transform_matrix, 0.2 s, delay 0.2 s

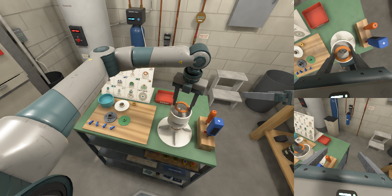R 611 -364 345, 69 36 -63, 37 -92 -11, 128. L 554 -59 253, 0 0 -100, -27 -96 0, 70. Base. Camera 134 17 704, 68 17 -72, 24 -97 0
right matrix: 0.622 0.375 0.688 0.611 0.162 -0.921 0.355 -0.364 0.766 -0.109 -0.633 0.345; gripper: 0.128
left matrix: 0.963 -0.271 0.001 0.554 -0.271 -0.963 0.001 -0.059 0.001 -0.001 -1.000 0.253; gripper: 0.070
base: 0.000 0.000 0.000

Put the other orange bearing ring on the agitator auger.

right matrix: 0.622 0.375 0.688 0.611 0.162 -0.921 0.355 -0.363 0.766 -0.109 -0.633 0.345
left matrix: 0.963 -0.271 0.001 0.555 -0.271 -0.963 0.001 -0.060 0.001 -0.001 -1.000 0.227; gripper: 0.060
